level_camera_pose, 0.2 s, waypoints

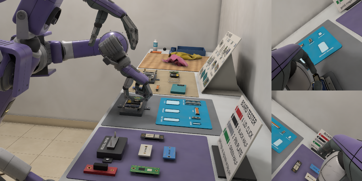R -61 113 927, 0 100 0, 100 0 -6, 96, tips 15 -12 123, 21 106 124, 4 106 125, -13 107 122. L 21 352 1154, 1 100 0, -99 1 13, 9, tips 18 -29 106, 18 -64 108, 7 -43 65, -10 -42 57. Base. Camera 396, 1 26 97, 100 -4 0
R485528482500600500600500494096t500500500i500500500m500500500r500500500 L505588538501600500401501513009t500500500i500500500m500500500r500500500 B500500500

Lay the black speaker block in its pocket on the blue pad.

L515586534501600500401501513000t500497498i501506498m500499499
